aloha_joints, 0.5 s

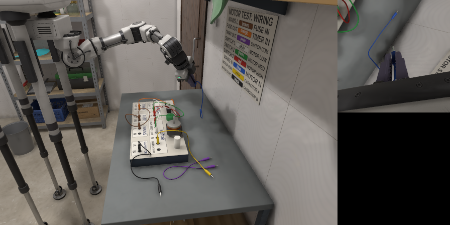R joints -22 104 91 97 -71 -96 -38, 816 -173 243, 48 29 -83, 45 73 51, 9. Torso joints 673. Base. Camera 595 -1120 636, 9 86 -50, 99 -11 -1
[-0.387, 1.812, 1.594, 1.688, -1.236, -1.677, -0.655, 0.08, 0.673, 0.000, 0.000, 0.000]

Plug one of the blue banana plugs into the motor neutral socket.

[-0.297, 1.702, 1.535, 1.901, -1.138, -1.684, -1.309, 0.00, 0.673, 0.000, 0.000, 0.000]
